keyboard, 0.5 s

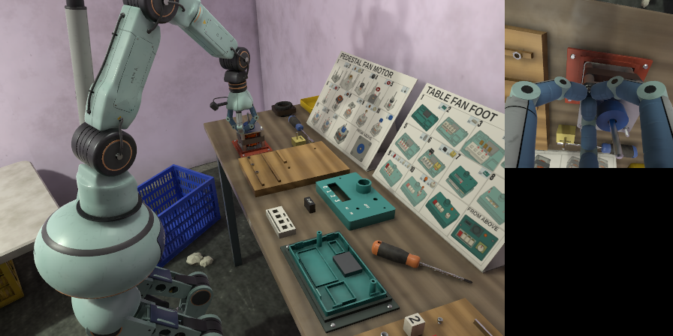R -85 548 1205, -1 100 0, 9 0 100, 6, tips 0 -11 133, 10 5 133, -9 5 133. Base. Camera 633, -5 50 87, 100 9 0

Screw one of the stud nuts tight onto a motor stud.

> e45 x6 thumb 0 1 -2 index -3 -1 -3 middle 2 -1 -3
